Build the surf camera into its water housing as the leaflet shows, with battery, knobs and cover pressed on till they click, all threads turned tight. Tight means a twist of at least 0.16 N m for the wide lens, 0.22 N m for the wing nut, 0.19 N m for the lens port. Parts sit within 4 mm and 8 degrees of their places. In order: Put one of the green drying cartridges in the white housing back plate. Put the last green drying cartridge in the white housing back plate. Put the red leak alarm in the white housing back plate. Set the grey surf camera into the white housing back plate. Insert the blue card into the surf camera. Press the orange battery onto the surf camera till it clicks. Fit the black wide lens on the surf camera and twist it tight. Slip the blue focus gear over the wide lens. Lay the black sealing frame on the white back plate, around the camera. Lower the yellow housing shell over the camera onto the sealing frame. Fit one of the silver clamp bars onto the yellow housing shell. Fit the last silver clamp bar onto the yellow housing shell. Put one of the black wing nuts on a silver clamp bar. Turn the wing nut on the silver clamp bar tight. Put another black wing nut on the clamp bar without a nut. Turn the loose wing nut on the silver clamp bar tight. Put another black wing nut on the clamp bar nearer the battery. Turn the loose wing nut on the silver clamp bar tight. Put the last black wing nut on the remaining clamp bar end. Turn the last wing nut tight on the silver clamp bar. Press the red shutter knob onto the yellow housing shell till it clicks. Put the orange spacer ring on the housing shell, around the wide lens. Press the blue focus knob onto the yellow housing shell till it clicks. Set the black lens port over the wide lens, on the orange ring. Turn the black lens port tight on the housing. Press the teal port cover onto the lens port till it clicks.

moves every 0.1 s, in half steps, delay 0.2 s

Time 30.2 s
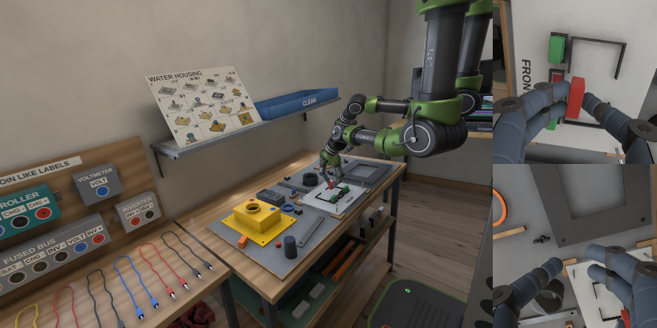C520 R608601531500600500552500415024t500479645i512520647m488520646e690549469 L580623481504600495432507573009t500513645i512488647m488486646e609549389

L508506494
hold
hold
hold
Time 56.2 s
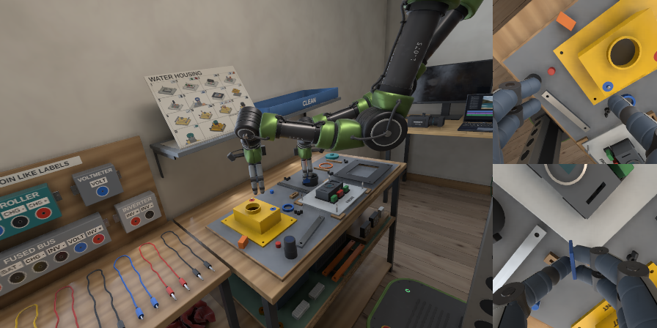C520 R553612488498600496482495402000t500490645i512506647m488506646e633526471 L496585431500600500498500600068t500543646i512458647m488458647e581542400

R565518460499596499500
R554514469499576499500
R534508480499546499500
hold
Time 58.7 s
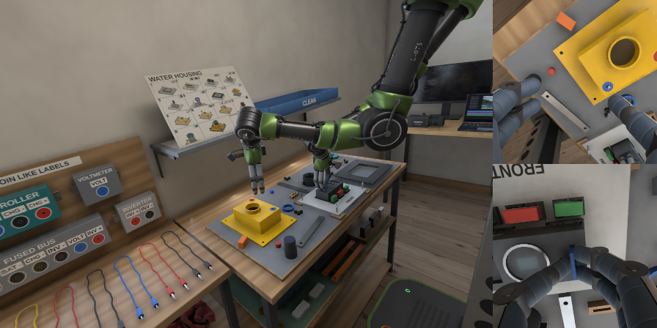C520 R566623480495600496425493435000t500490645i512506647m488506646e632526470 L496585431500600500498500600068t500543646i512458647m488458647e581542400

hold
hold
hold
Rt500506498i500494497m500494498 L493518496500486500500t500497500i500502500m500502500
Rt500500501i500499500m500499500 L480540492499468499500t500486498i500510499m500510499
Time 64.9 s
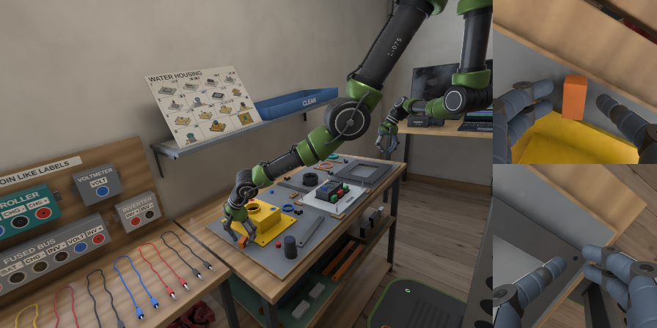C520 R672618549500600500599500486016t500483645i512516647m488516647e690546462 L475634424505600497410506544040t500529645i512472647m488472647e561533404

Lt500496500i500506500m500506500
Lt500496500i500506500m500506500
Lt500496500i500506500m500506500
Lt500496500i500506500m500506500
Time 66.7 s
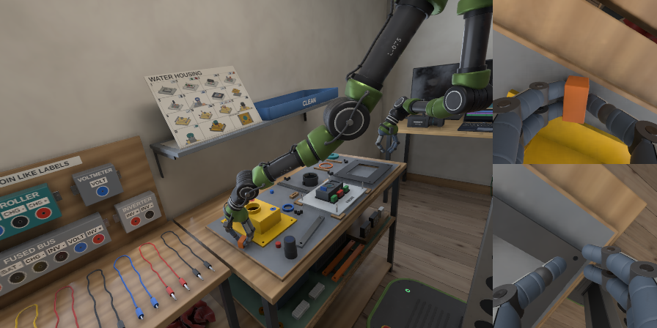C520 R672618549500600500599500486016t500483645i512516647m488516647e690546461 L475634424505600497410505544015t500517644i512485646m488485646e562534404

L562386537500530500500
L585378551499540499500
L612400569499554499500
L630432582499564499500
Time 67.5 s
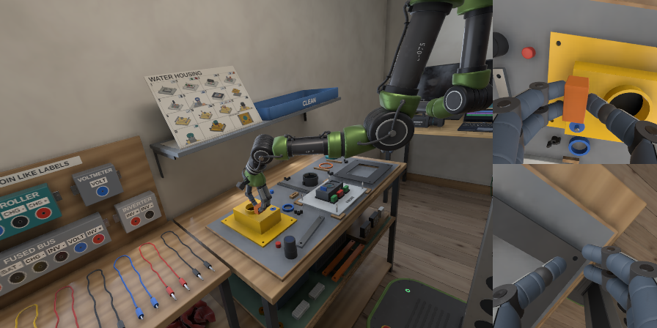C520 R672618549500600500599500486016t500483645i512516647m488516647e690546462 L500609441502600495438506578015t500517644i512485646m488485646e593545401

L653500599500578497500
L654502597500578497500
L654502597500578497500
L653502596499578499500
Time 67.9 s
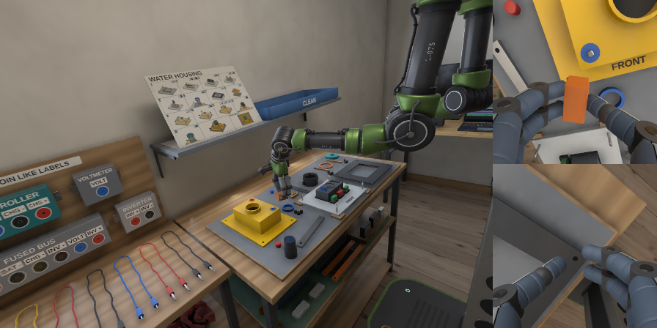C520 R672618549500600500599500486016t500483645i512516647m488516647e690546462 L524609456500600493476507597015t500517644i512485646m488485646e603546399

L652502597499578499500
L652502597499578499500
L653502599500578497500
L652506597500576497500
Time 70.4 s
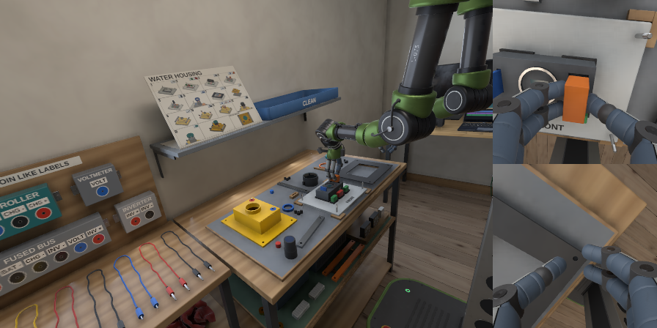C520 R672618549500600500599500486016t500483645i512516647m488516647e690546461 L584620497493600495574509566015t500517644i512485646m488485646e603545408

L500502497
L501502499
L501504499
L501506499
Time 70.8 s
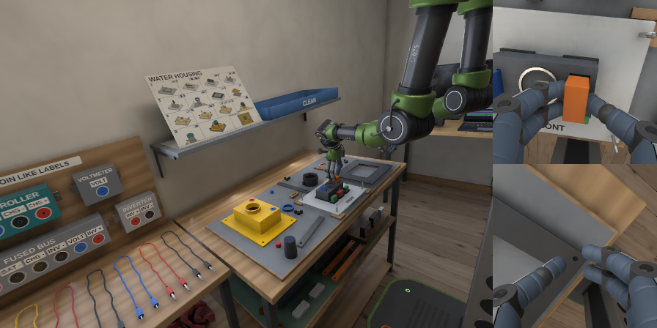C520 R672618549500600500599500486016t500483645i512516647m488516647e690546461 L584621496493600494574510566015t500517644i512485646m488485646e603545409

hold
hold
L500502497
hold
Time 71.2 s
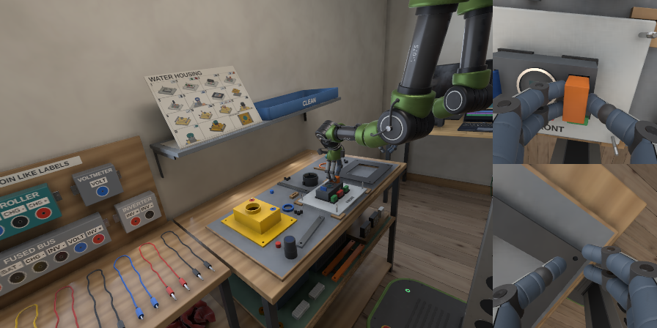C520 R672618549500600500599500486016t500483645i512516647m488516647e690546461 L584621496493600494574510566015t500517644i512485646m488485646e603545409

hold
L500504497
L499510496
L499516496
L499520496
L497524494
L497528494t500467481i500532482m500532482
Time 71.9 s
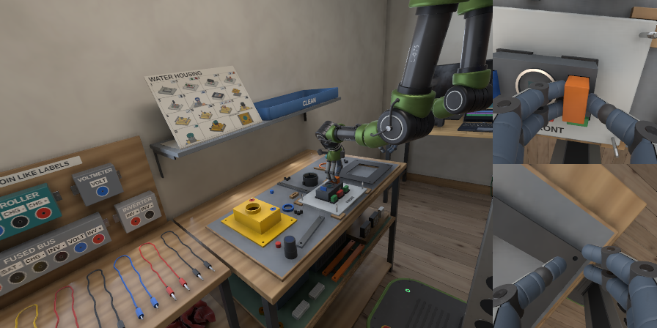C520 R673618549500600500599500486016t500483645i512516647m488516647e690545462 L584622496493600494574509566015t500517644i512485646m488485646e603545409

L497528494t500466479i500531484m500531484
L497530494
L497530494
L496530493
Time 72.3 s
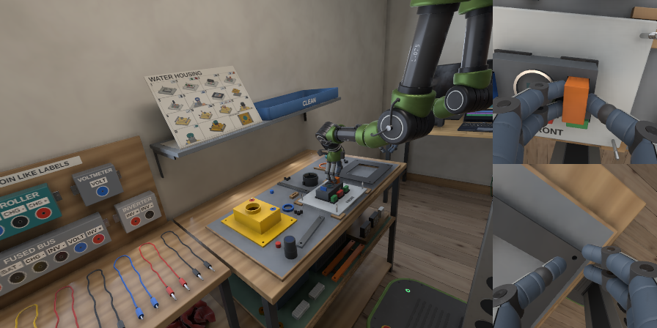C520 R673618548500600500599500486016t500483645i512516647m488516647e690545462 L584624496493600494574509566014t500517643i512485646m488485646e603545410

hold
L496530493
hold
hold
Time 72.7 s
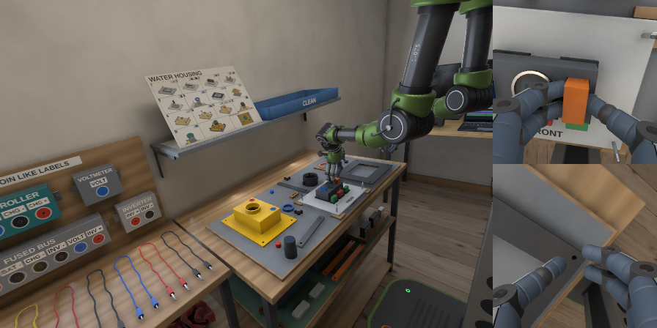C520 R673618548500600500599500486016t500483645i512516647m488516647e690545462 L584624496492600494574509566014t500517643i512485646m488485646e603545410

L496506499t500481492i500517494m500517494
L496508496t500501500i500501500m500501500
L497506494t500501500i500499500m500499500
L497504494t500502500i500497500m500497500
L497500494t500503500i500497500m500497500
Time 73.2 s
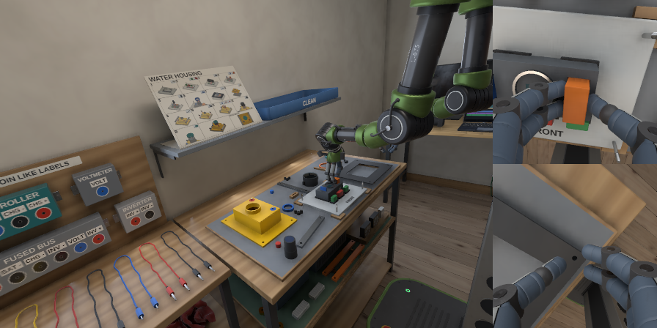C520 R673618549500600500599500486016t500483645i512516647m488516647e690546462 L584624496493600494574510566018t500519643i512484646m488484646e603545410

L497496494
L499474496i500498500m500497500
L500454497t500501501
L500452497
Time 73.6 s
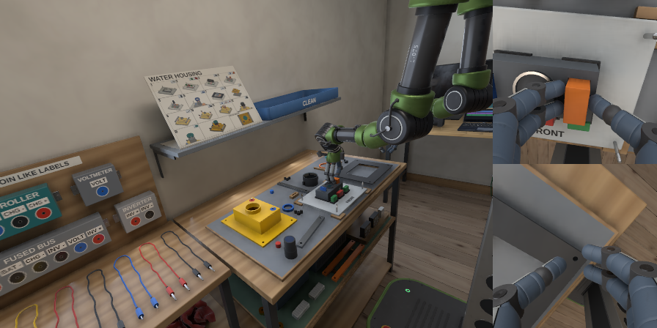C520 R672618549500600500599500486016t500483645i512516647m488516647e690546462 L583623496493600494574510566023t500522643i512481646m488481646e603545409

Lm500499500
Lt500501501i500496500m500497500
Lt500501501m500497500
Lt500502501
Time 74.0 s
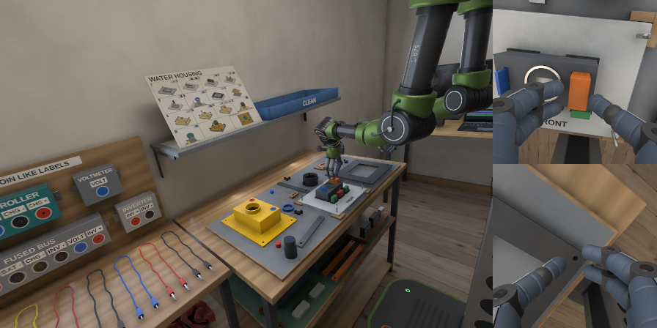C520 R672618549500600500599500486016t500483645i512516647m488516647e690546461 L583617496493600494574510566026t500522644i512480646m488479646e603545408

Lt500501501m500498500
L490498501501504504500t500510501i500490500m500490500
L470494507504512510500t500518501i500482500m500482500
L435490509509524520500t500522500i500479500m500479500
L401488506513538530500
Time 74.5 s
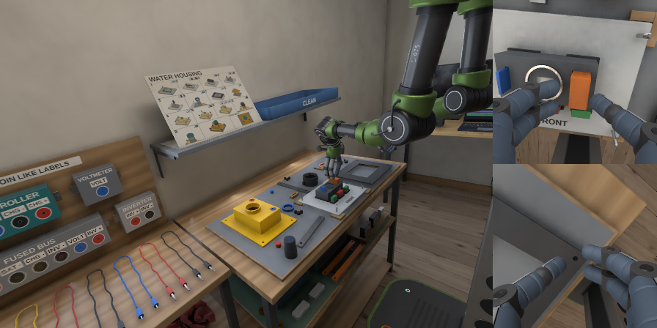C520 R672618549500600500599500486016t500483645i512516647m488516647e690546461 L582617496492599494575510565039t500529645i512472646m488472646e603545408

L373490489511548537500t500508500
L359492466506554540500
L357498439496556538500i500498500
L363502417489556537500
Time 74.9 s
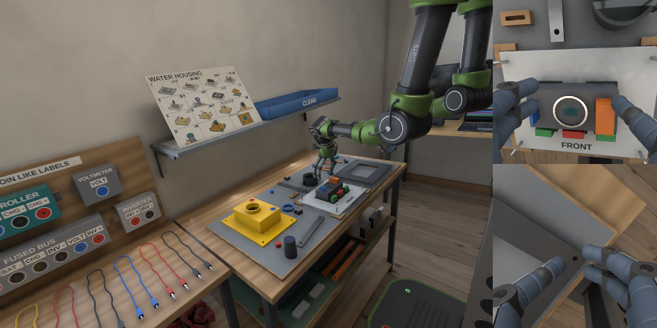C520 R672618549500600500599500486016t500483645i512516647m488516647e690546461 L566616497476597503585519550075t500547645i512455646m488455646e601545409

L373506398482554533500
L381510387476554533500
L388510380469554531500
L392510376463554531500
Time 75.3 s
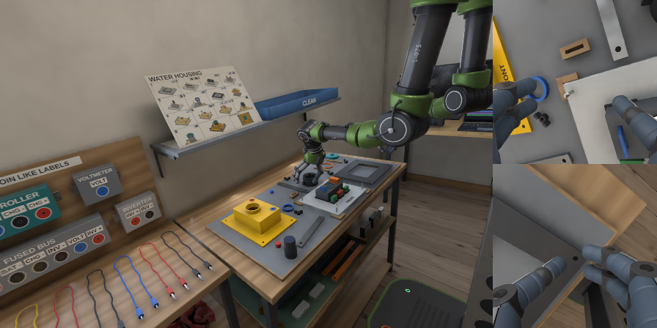C520 R672618549500600500599500486016t500483645i512516647m488516647e690546461 L544616484459591508590538521076t500548646i512454646m488454646e600545406

L395504373459558530500
L398500370453566527500
L404496367448574521500
L412494370443580511500
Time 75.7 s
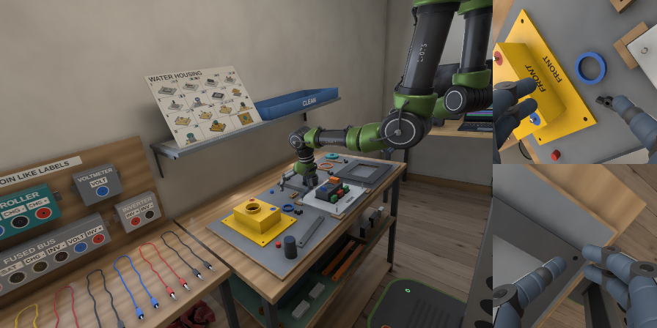C520 R672618549500600500599500486016t500483645i512516647m488516647e690546461 L526617464447584506583553484076t500548646i512454646m488454646e601545403

L428494371441584497500
L443494376441586483500
L463496370445584468500
L480498361450578453500
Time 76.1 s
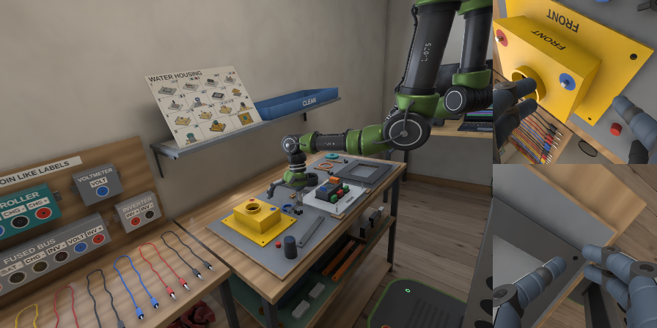C520 R672618549500600500599500486016t500483645i512516647m488516647e690546461 L512616444446584506562545436076t500548646i512454646m488454646e600545402

L500500353462568442500
L518504349473556436500
L531506361484542439500
L532506385491528449500
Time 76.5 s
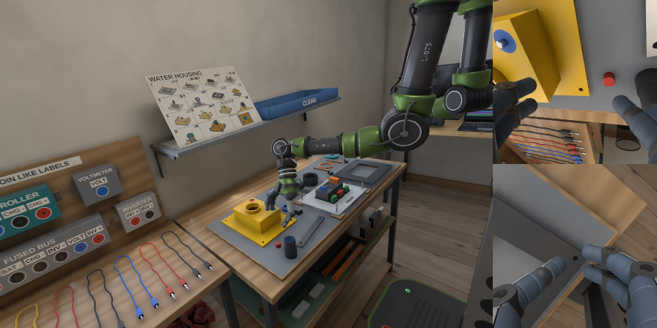C520 R672618549500600500599500486016t500483645i512516647m488516647e690546461 L510616422471596502535513407076t500548646i512454646m488454646e596545401

L527504419496518465500
L517502455497508480500
hold
hold
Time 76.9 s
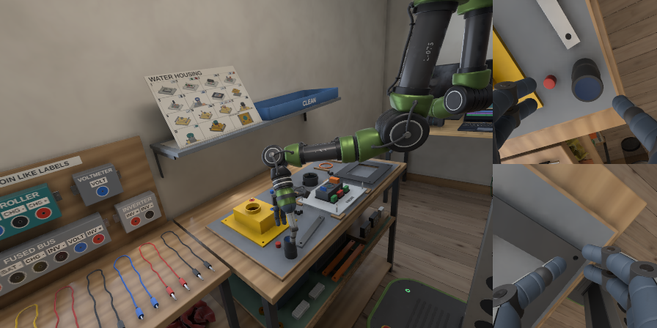C520 R672618549500600500599500486016t500483645i512516647m488516647e690546461 L515618405498600501521501402076t500548646i512454646m488454646e594545399

hold
hold
L499510499500502500500t500495500i500505500m500505500
L497520497
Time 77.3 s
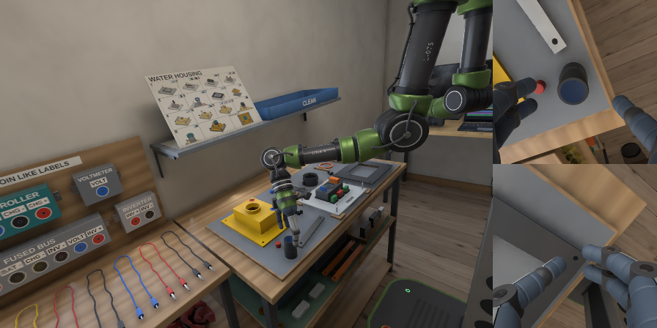C520 R672618549500600500599500486016t500483645i512516647m488516647e690546461 L516618404500600500521500402076t500548646i512454646m488454646e594545399

L497530497t500495500i500505500m500505500
L500532497t500495500i500505500m500505500
L501532499t500495500i500505500m500505500
L503528500t500495500i500505500m500505500
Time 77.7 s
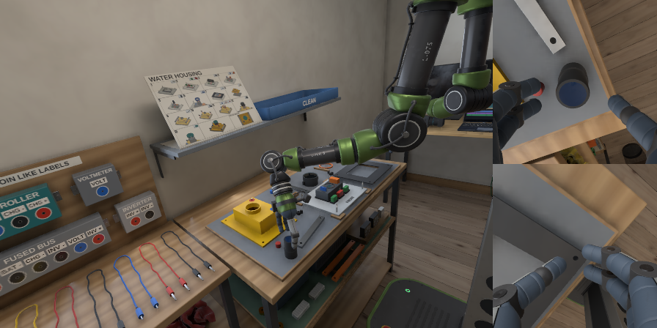C520 R672618549500600500599500486016t500483645i512516647m488516647e690546461 L515622403500600500520500402065t500542646i512459646m488460646e592545400

Lt500495500i500505500m500505500
L501508499t500495500i500505500m500505500
L501502499t500495500i500505500m500505500
Lt500495500i500505500m500505500
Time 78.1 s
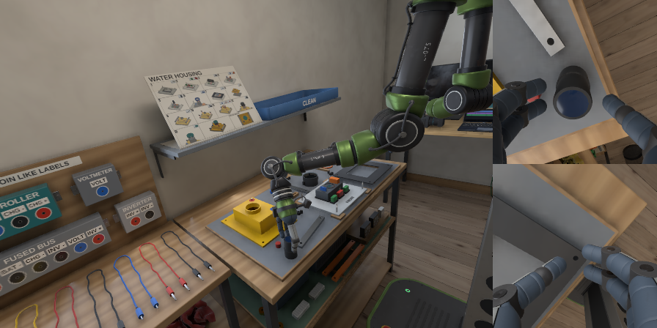C520 R672618549500600500599500486016t500483645i512516647m488516647e690546461 L515625403500600500520500402053t500536646i512465647m488465646e591544400

Lt500495500i500505500m500505500
Lt500495500i500505500m500505500
Lt500495500i500505500m500505500
Lt500495500i500505500m500505500
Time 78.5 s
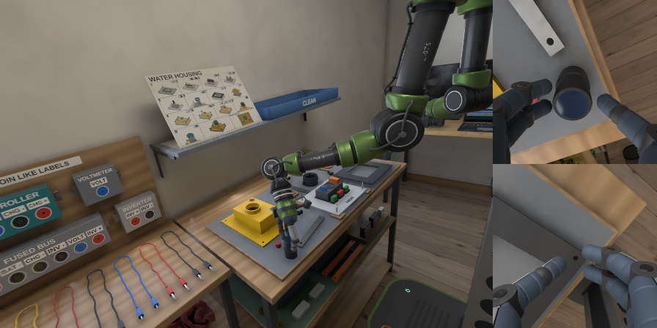C520 R672618549500600500599500486016t500483645i512516647m488516647e690546461 L515626403500600500520500402042t500530646i512470647m488471646e591544400

Lt500495500i500505500m500504500
Lt500495500i500505500m500504500
Lt500499500i500501500m500505500
Lt500492498i500506499m500505499
Lt500477490i500518494m500517494
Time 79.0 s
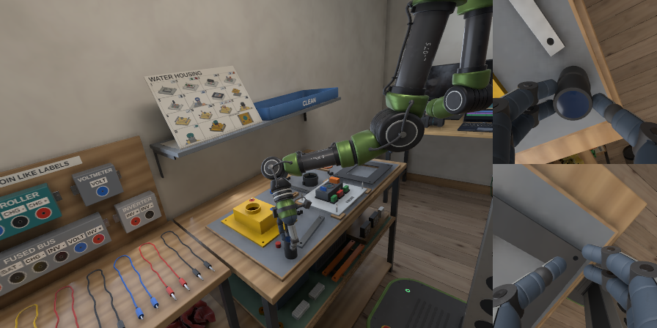C520 R672618549500600500599500486016t500483645i512516647m488516647e690546461 L515626403500600500520500402032t500525646i512475647m488476647e591544400

Lt500464481i500528488m500526489
Lt500471486i500524491m500522491
Lt500474488
hold
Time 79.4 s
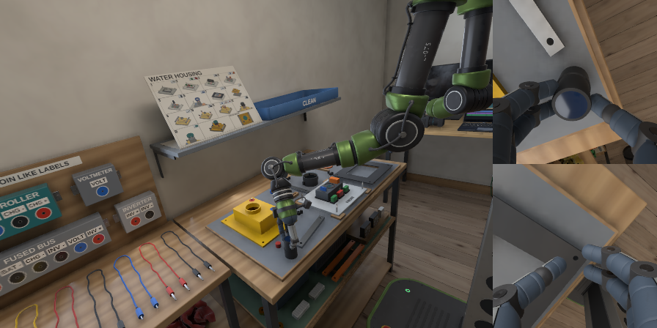C520 R672618549500600500599500486016t500483645i512516647m488516647e690546461 L515626403500600500520500402028t500521644i512476647m488477646e591544400

Lt500473488m500523491
hold
Lt500472487i500525490m500524491
Li500526490
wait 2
L503468500t500471486i500527489m500525490
L504440507500502500500
L507424535500510500500t500470485i500528489m500527489
L516428572501520499500t500469484i500528488
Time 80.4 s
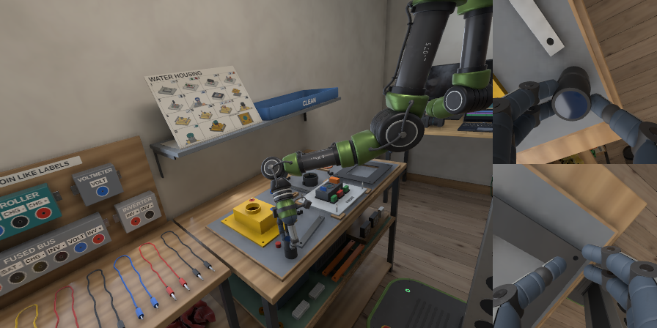C520 R672618549500600500599500486016t500483645i512516647m488516647e690546461 L515624403500600500520500402028t500521644i512476647m488477646e593545400

L524446612500532497500t500466481i500531486m500530487
L534462639500540497500t500465480i500532485m500531486
L546474653501546499500
L555478657501548499500
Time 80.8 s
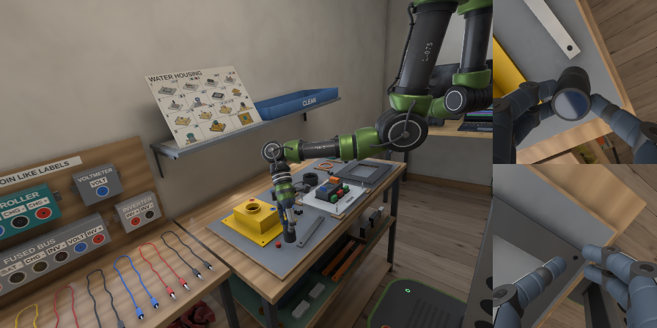C520 R672618549500600500599500486016t500483645i512516647m488516647e690546461 L517613415501600500508500400028t500521644i512476646m488477646e595545402

L567480654503548500500
L574478650503546500500
L584478645503546500500
L592478640504546499500
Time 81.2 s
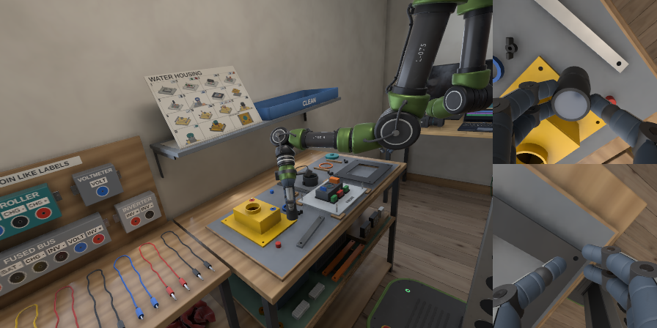C520 R672618549500600500599500486016t500483645i512516647m488516647e690546461 L526610440501600499482500402027t500521644i512476646m488477646e596545405

L602478633504548499500
L611478627506548500500
L618476620506548500500
L626476611506546500500
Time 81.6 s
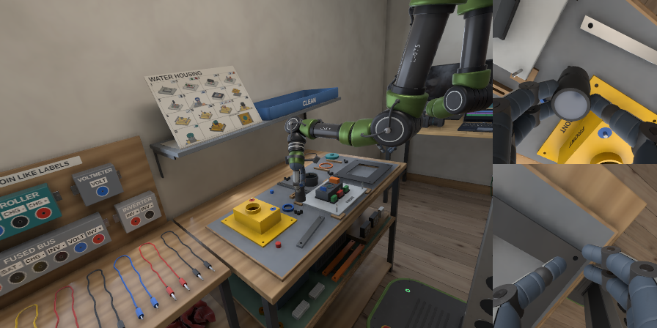C520 R672618549500600500599500486016t500483645i512516647m488516647e690546461 L540606463501600500458501409027t500521644i512476646m488477646e598544410

L633476599504544499500
L636482585501542499500
L619500562500534497500
L595522541500526497500
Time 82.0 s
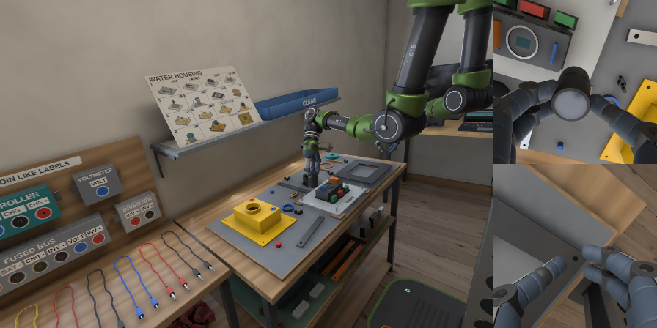C520 R672618549500600500599500486016t500483645i512516647m488516647e690546461 L560603481501600502436502423027t500521644i512476646m488477646e602544413

L561534521500516497500
L531536508
L511524500
Lt500466482i500533485
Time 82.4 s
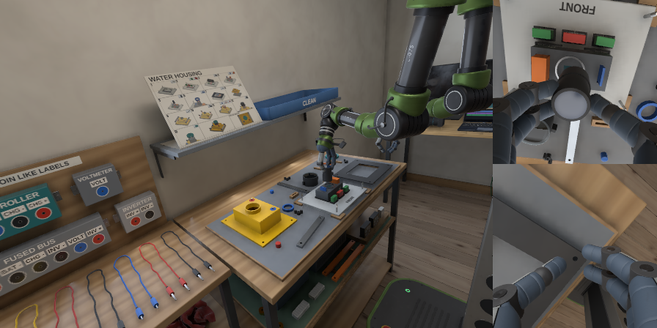C520 R673618549500600500599500486016t500483645i512516647m488516647e690546461 L574606488502600501426502433027t500521644i512476646m488477646e604544415

hold
hold
hold
hold
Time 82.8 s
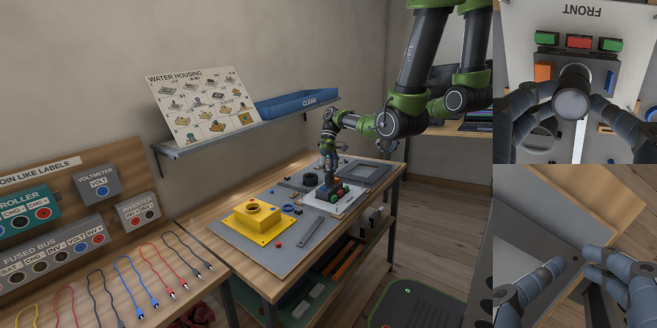C520 R672618549500600500599500486016t500483645i512516647m488516647e690546461 L575608488502600501425503433027t500521644i512476646m488477646e604544415

hold
L499502499m500532485
L497508497501500499500
L497510497503500497500
L496512496
L499510496503500497500
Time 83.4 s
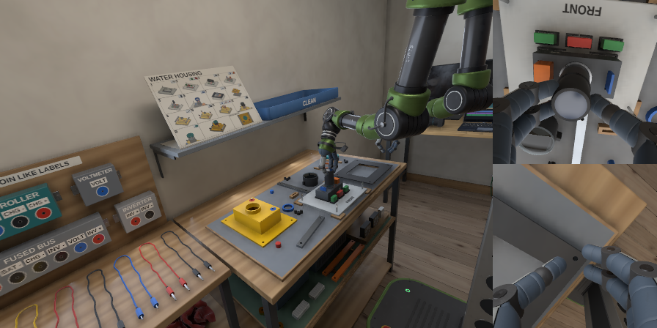C520 R672618549500600500599500486016t500483645i512516647m488516647e690546461 L575610488503600502425503433027t500521644i512476646m488477646e604544415

L499510496
L500508497
L500508497
L500506497
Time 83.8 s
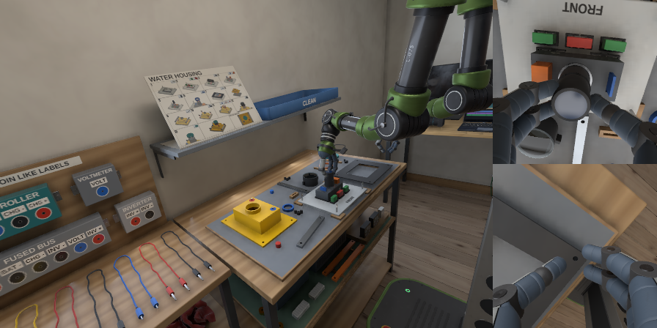C520 R672618549500600500599500486016t500483645i512516647m488516647e690546461 L574611488504600503425505434027t500521644i512476646m488477646e604544414

L500506497
hold
hold
hold
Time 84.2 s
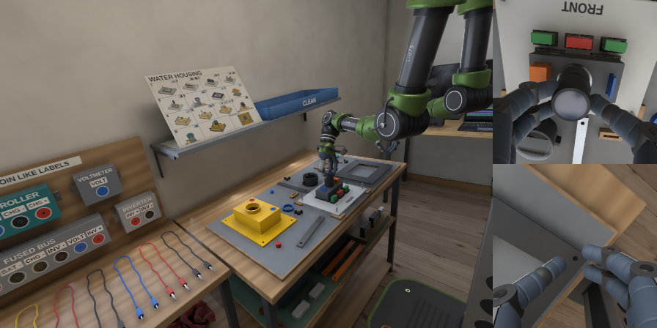C520 R672618549500600500599500486016t500483645i512516647m488516647e690546461 L574612488504600503425505434027t500521644i512476646m488477646e604544414

L499502499500516500500
L499502499500534500500
L500502500500546500500
L500502500500552500500
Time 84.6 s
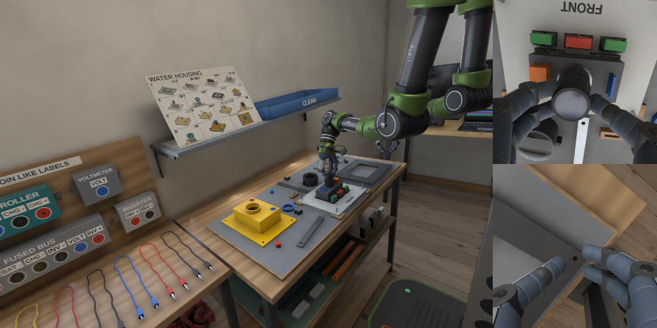C520 R672618549500600500599500486016t500483645i512516647m488516647e690546462 L574612488504600503421505439027t500521644i512476646m488477646e604544414

L500502500500554500500
L500502500500554500500
L500502500500554500500
L501502499500554500500
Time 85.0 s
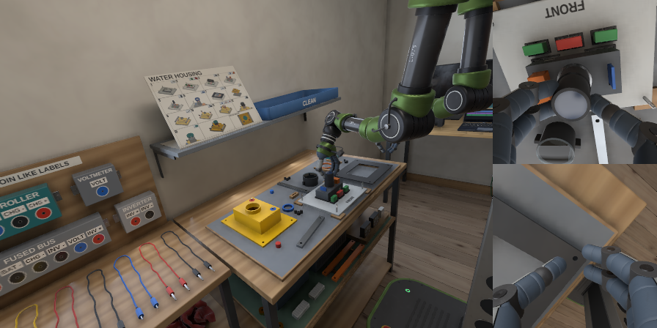C520 R672618549500600500599500486016t500483645i512516647m488516647e690546462 L574612488505600501407505463027t500521644i512476646m488477646e605545410

L501502499500554500500
L501502499501556499500
L501502499501556499500
L501502499501554499500
